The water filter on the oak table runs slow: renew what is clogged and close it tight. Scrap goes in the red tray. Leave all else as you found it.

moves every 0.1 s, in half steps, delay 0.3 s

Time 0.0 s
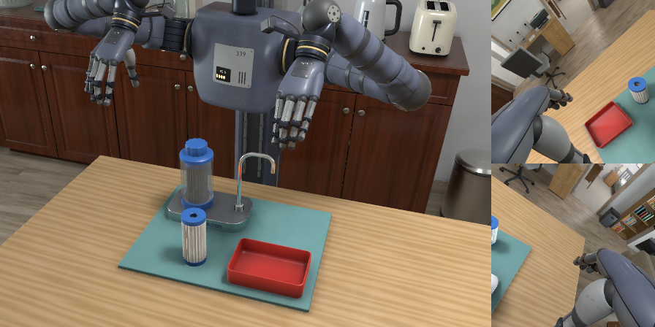C531 R431614514500600500460500408096t515488623i521606624m504606625r487607622l472604602e380590585 L523611466500600500540500592096t515512623i521394624m504394625r487393622l472396602e595608513

hold
B500500494
B500500479
R498500502 B500500462
L492500501 B500500452
B500500454
B500500467
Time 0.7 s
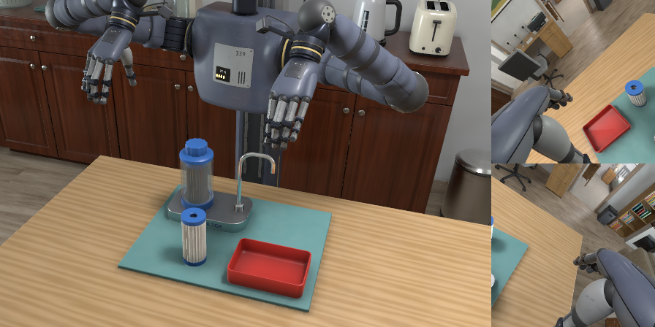C531 R426614519500600500454500411096t515488623i521606624m504606625r487607622l472604602e378590592 L515611465500600500545500589096t515512623i521394624m504394625r487393622l472396602e589608508

hold
R508498497 L510500499
hold
hold
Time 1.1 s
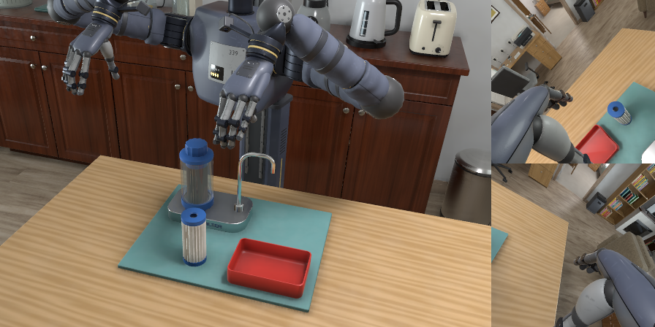C531 R414614528500600500446500416096t515488623i521606624m504606625r487607622l472604602e376591605 L497611465500600500554500584096t515512623i521394624m504394625r487393622l472396602e576608500

hold
hold
hold
hold
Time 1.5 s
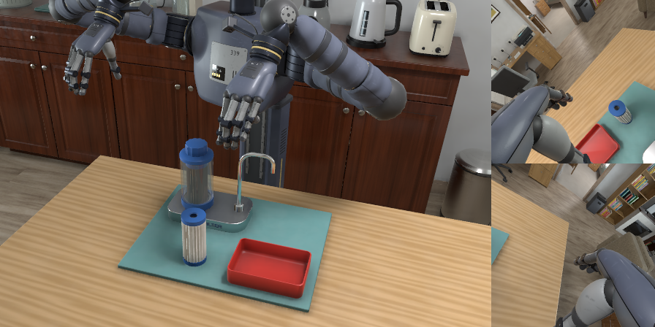C531 R416614527500600500446500416096t515488623i521606624m504606625r487607622l472604602e376590604 L499611465500600500554500584096t515512623i521394624m504394625r487393622l472396602e577608500

L493508512500514500500
L482516527500532500500
L475522540500554500500
L471528550500568500500
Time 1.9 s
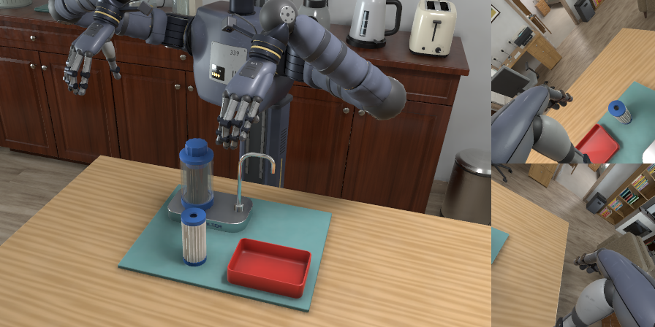C531 R416614527500600500446500416096t515488623i521606624m504606625r487607622l472604602e376590604 L499612466500600500557500582096t515512623i521394624m504394625r487393622l472396602e578609500

L466534556500576500500
L464536560500582500500
L462536560502584500500
L460536560502584502500
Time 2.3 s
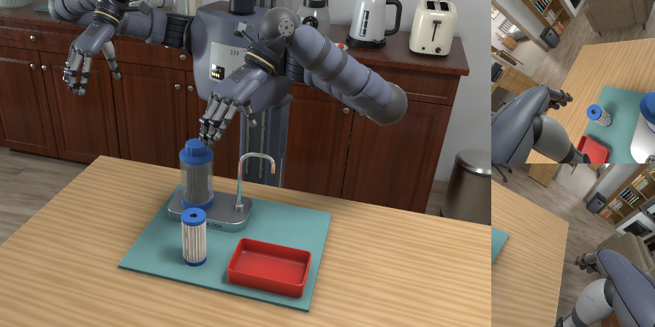C531 R416614527500600500446500416096t515488623i521606624m504606625r487607622l472604602e376590604 L491619478501600499592500540096t515512623i521394624m504394625r487393622l472396602e579613501

L460536560502584502500e461522485
L462536560500582500500e449518483
L464534558500578500500e439520482
L466532556502574500500e439524486
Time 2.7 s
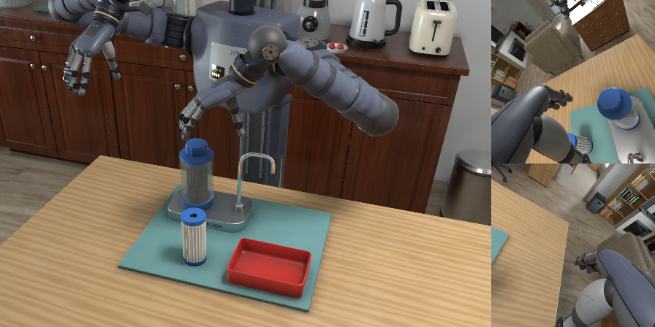C531 R416614527500600500446500416096t515488623i521606624m504606625r487607622l472604602e376590604 L483627491500600500597500477096t515512623i521394624m504394625r487393622l472396602e573619498

L473526544502558500500
L482520531500540500500
L491510515500522500500
hold
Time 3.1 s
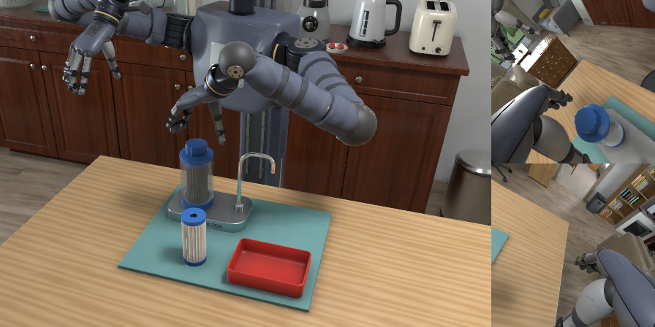C531 R416614527500600500446500416096t515488623i521606624m504606625r487607622l472604602e376590605 L477633501500600500577500436096t515512623i521394624m504394625r487393622l472396602e560623495

hold
hold
L500500502
L500502502500502500500t500497501i500503501m500504500r500504500l500503501
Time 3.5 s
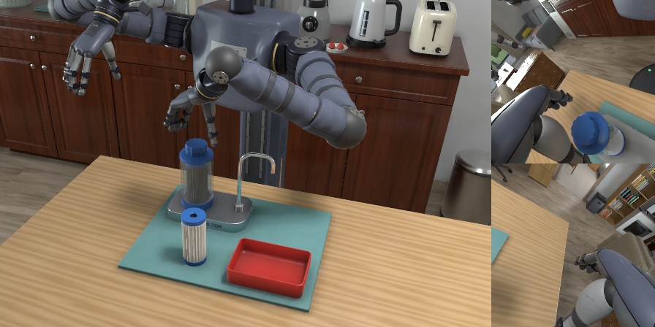C531 R416614527500600500446500416096t515488623i521606624m504606625r487607622l472604602e376590605 L475634503500600500571500429096t515512623i521394624m504394625r487393622l472396602e557624495

L500518502500510500500t500492502i500504501m500502500
L498534500500520500500t500497501i500502501m500503500l500501501
L498550500500526500500
L498558500500528500500
L500550502500522500500i500501500
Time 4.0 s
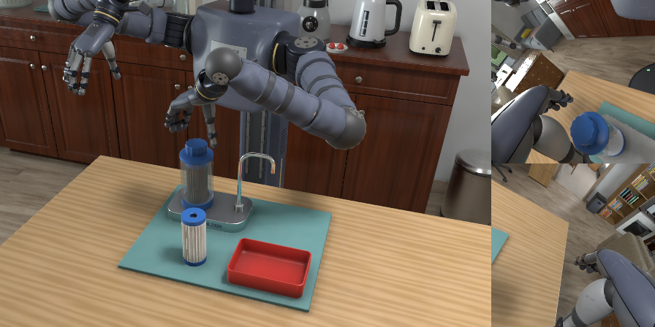C531 R416614527500600500446500416096t515488623i521606624m504606625r487607622l472604602e376590605 L475637503500600500567500425095t515507625i521398625m504396625r488397622l472399603e556626495

L500534502500512500500
L500516500500506500500
L500504500
L500500500
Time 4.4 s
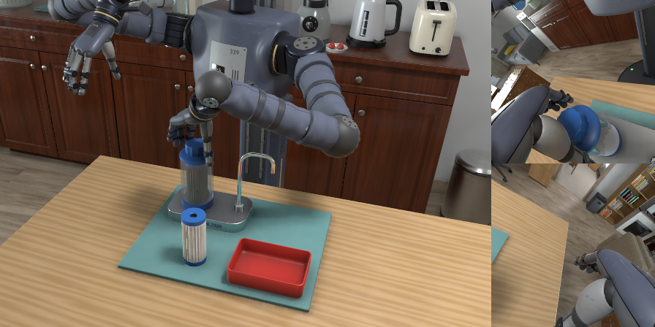C531 R416614527500600500446500416096t515488623i521606624m504606625r487607622l472604602e376590605 L475648503500600500553500415096t515508624i521398625m504398625r488397622l472398604e554631495

hold
Lt500496500i500505500m500504500r500504500l500502501
Lt500488500i500513500m500512500r500512500l500508504
Lt500489500i500512500m500512500r500512500
Lt500490500i500512500m500512500r500512500l501508503
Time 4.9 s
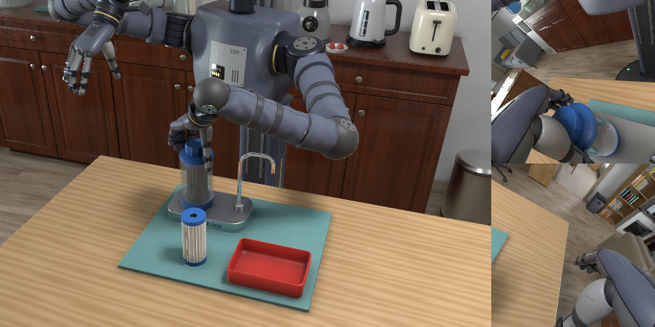C531 R416614527500600500446500416096t515488623i521606624m504606625r487607622l472604602e376590605 L475649503500600500551500414095t515508624i521399625m504398625r488397622l472398604e554632495

Lt500499500i500501500m500499500r500506500l501507502
Lt500484501i500508501m500502500
Lt501467497i499517500m500506499
L500502500500496500500t502457493i499524499m500511499
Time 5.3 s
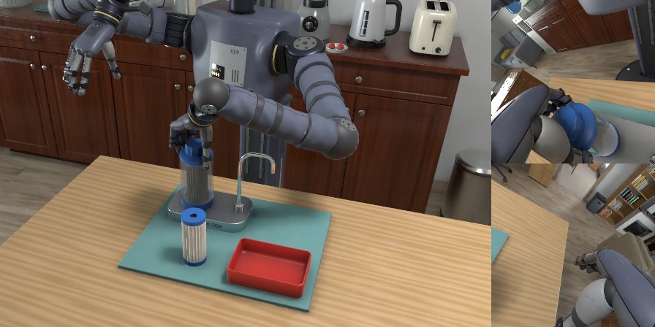C531 R416614527500600500446500416096t515488623i521606624m504606625r487607622l472604602e376590605 L475649503500600500551500414074t516498624i521409625m504410625r488413622l473408608e554632495

L500506502498490500500m500512499
L498506502498478500500t503459492i499527498m500514499r500502500l500502500
L498506502500466500500r500506500
L498506500500450500500t507459493i498526498e544496507
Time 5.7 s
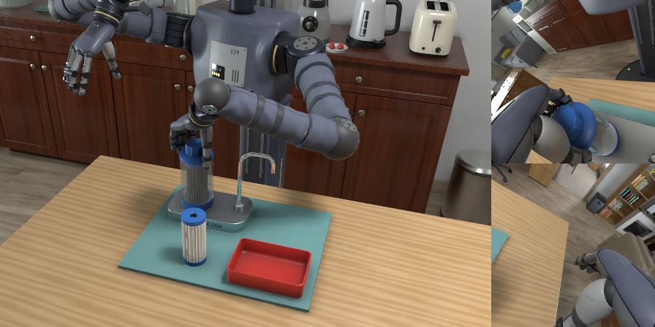C531 R416614527500600500446500416096t515488623i521606624m504606625r487607622l472604602e376590604 L475649503500600500554500416071t514494625i521409625m504408625r488413622l473411609e555632496

L496506500500434498500t510458493i498525498
L496504500500418498500
L498504500500406500500
L500502502500402500500
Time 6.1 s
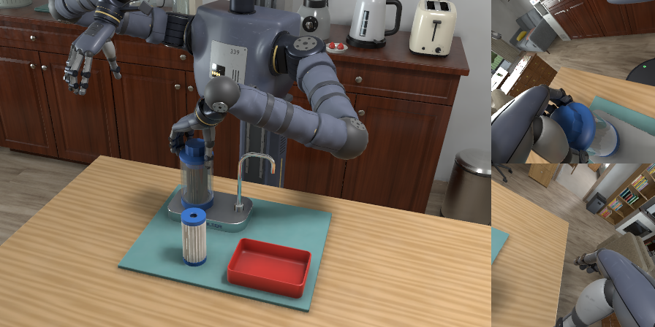C531 R416614527500600500446500416096t515488623i521606624m504606625r487607622l472604602e376590604 L475649503500600500575500433071t511495624i522410625m505409625r487414622l473413609e564631497

L500502502500402498500t504457492m500512499r500501500
L500500502500402498500
L500500504500402500500
L498500504500402500500t503458492r501503500
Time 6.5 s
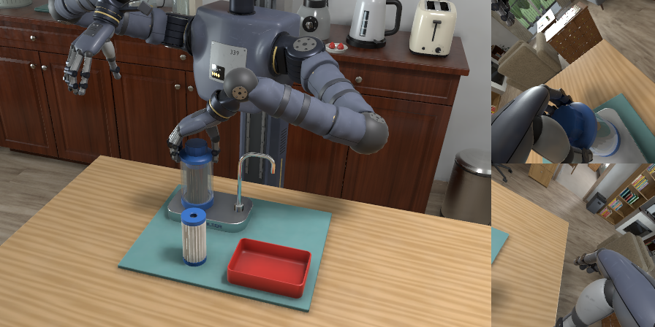C531 R416614527500600500446500416096t515488623i521606624m504606625r487607622l472604602e376590605 L475649503500600500600500495071t516495625i521410625m504410625r487416622l473413609e573628500

L498500502500402500500
L498500502500402498500e413482476
L496500502500402498500e409450476
L496500502500402498500e411420480
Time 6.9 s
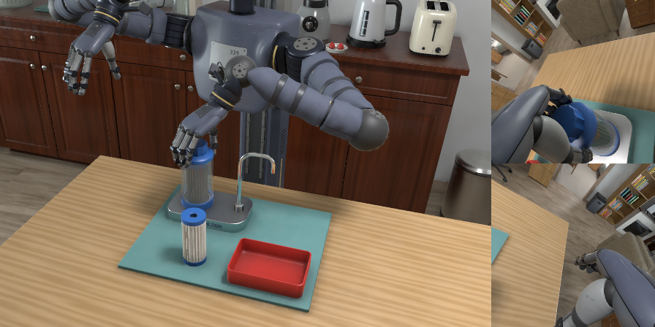C531 R416614527500600500446500416096t515488623i521606624m504606625r487607622l472604602e376590604 L475649504500600500578500563071t517495625i521409625m504409625r487416622l473413609e566627497

L498500502500402498500e414402490
L498500502500402498500e418386503
L498500500500402498500e423380515
L498500500500402498500e428396523
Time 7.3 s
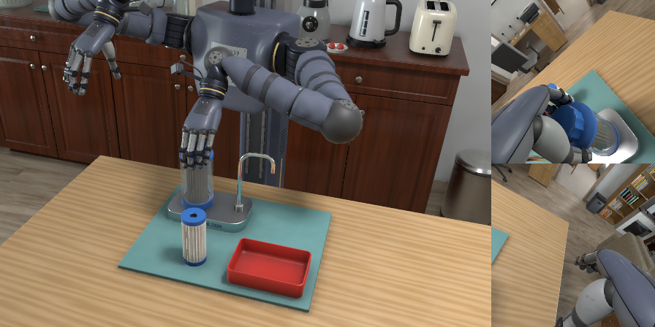C531 R416614527500600500446500416096t515488623i521606624m504606625r487607622l472604602e376591604 L474649504499600500516500599071t516495625i521409625m504409625r487415622l473413609e548612493

L498498500502408498500e438422526
L498498500502442500500
Lt502459492r501504499e488484507
L500498500500496500500
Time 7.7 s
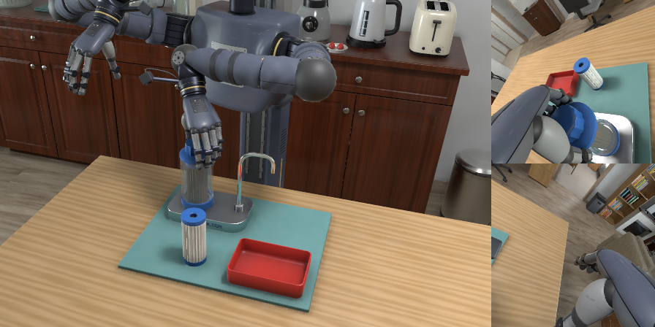C531 R416614527500600500446500416096t515488623i521606624m504606625r487607622l472604602e376590604 L474649503500600500446500584071t516494625i521409625m504409625r487415622l473413609e533591497

hold
Lt501468496i499520499m501510499r501503500
Lt500489500i499507500m500503500r500501500e502492502
L500498500500502500500t500501500i500499500m500499500r500499500l500499500
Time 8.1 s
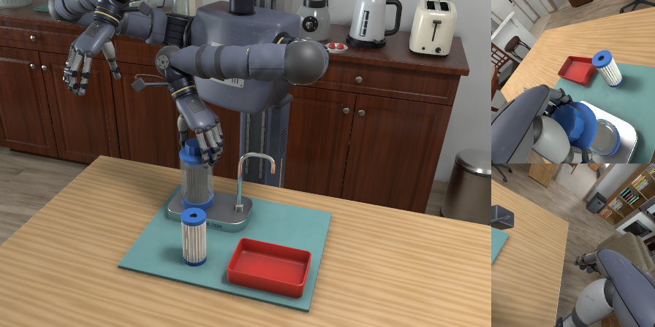C531 R416614527500600500446500416096t515488623i521606624m504606625r487607622l472604602e376590604 L474649503500600500433500574071t516495625i521409625m504409625r487415621l473413609e531589498

L500498500500504500500t500502500i500498500m500498500r500498500l500498500e502482506
L500498502500512500500t500502500i500497500m500497500r500496500l500496500e505472508
L500498502500548500500t500503500i500496500m500496500r500496500l500496500e525444520
L500500502500588500500t500512499i500493501m500490500r500488500l500488495e559444518
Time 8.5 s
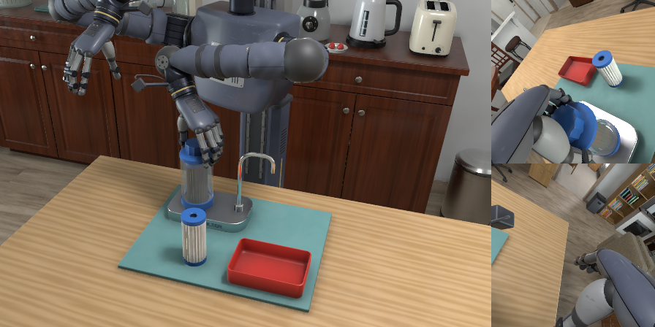C531 R416614527500600500446500416096t515488623i521606624m504606625r487607622l472604602e376590604 L474649503500600500433500575075t516497625i521407625m504408625r487414622l473413609e531587499

L504498502500606500500t499510500i500495501m500492500r500489500l500491496
L504500502502610500500t499505500i500498500m500497500r500490500l499492496
L504500500502610500500
L504500500500608502500
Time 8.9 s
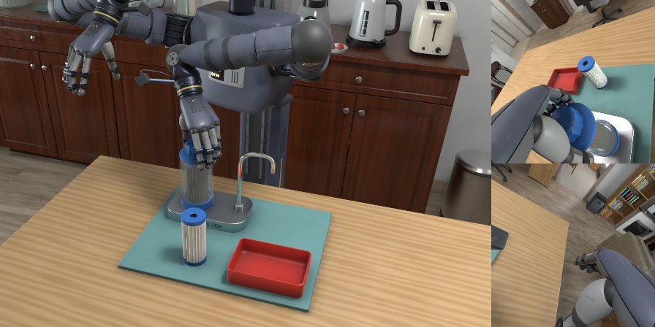C531 R415614527500600500446500416096t515488623i521606624m504606625r487607622l472604602e376591604 L474649503500600500473500596092t516506624i521399626m504400626r487405622l473403606e542578501

L502500502500606502500i500497499e614548507
L502500502500602500500
L502500500500592502500i500496498
L502500498502584502500
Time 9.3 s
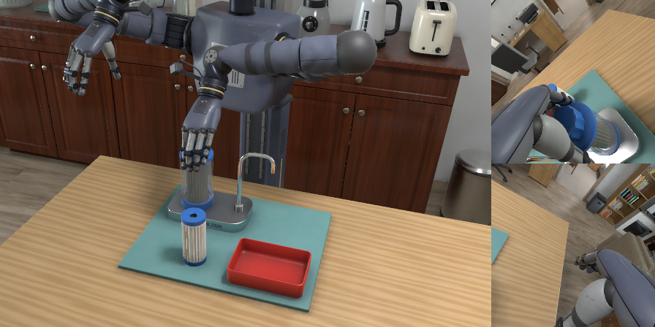C531 R416614527500600500446500416096t515488623i521606624m504606625r487607622l472604602e376591604 L474648504501600500552500585093t515508624i521402626m504399626r487398622l473401605e566587501

L502500498502580500500i501496498e534526506
L502500498502578502500i501496498
L502500498502578502500i501495497
L500500498500580500500i500496498e487550483
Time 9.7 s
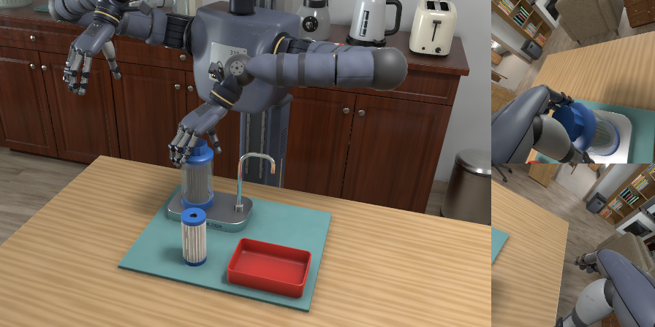C531 R416614527500600500446500416096t515488623i521606624m504606625r487607622l472604602e376590604 L475648504501600500594499533093t515508624i521401626m504399626r487398622l473401605e578594503

L500500498500588500500i500498499e466570474
L500502498500598500500
L500502496500604500500
L500500498500600500500
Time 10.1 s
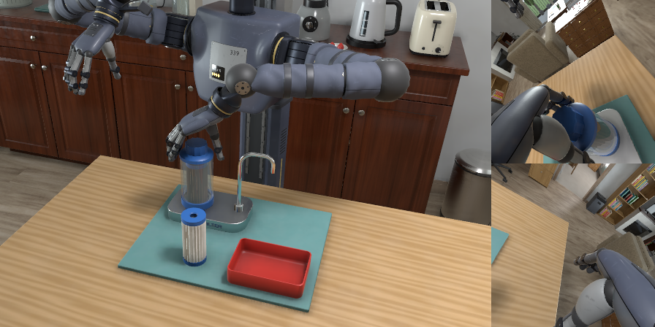C531 R416614527500600500446500416096t515488623i521606624m504606625r487607622l472604602e376591605 L475648504500600500596499474093t515508624i521400626m504399626r487398622l473401605e575605500

L500500500500564500500
L500500500500524500500i500496498
Ll500498499
hold
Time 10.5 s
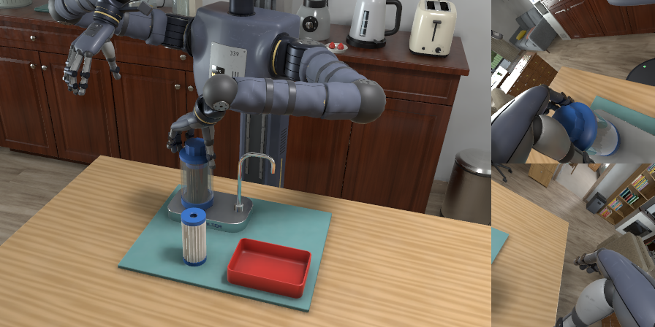C531 R416614527500600500446500416096t515488623i521606624m504606625r487607622l472604602e376591604 L475648503500600500555500416092t515508624i521402627m504399626r487398622l472401605e561610495

Li501495498
Li501495497
L500502500500498500500t500492500i501494498m500508500r500508500l500507503
L500502500500496500500t500489500m500511500r500511500l500510504
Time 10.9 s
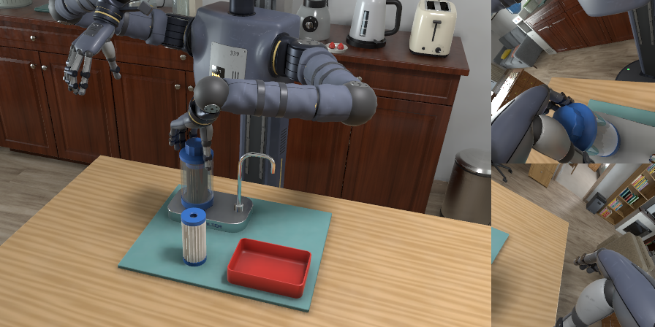C531 R416614527500600500446500416096t515488623i521606624m504606625r487607622l472604602e376591604 L475648503500600500551500414093t515508624i520401626m504399626r487398622l473400605e561610495

L502502500500474500500t500490500m500511500r500511500l500511503
L502500502500436500500t500490500i500496499m500511500r500511500l499505501
L502498502498412500500t501495500i499500500m500502499r500499500l499493498
L502498502500404500500t502478499i499510502m500505499l499490497e567478524
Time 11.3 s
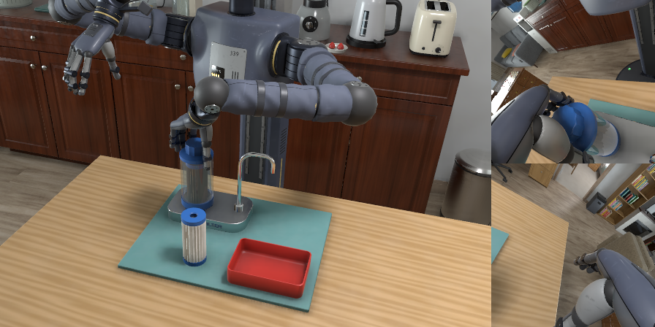C531 R416614527500600500446500416096t515488623i521606624m504606625r487607622l472604602e376591604 L475649503500600500558500419079t515498625i521399626m504408626r487409622l473413610e563610495

L500498502500404500500t503463496i499519504m500511499
L498498504500410502500t503460494i500519503m501515499
L496498504500414502500t503460492i500520502m501518498r500501500l500501500
L496498504500414500500i499521502r500502500l500502501
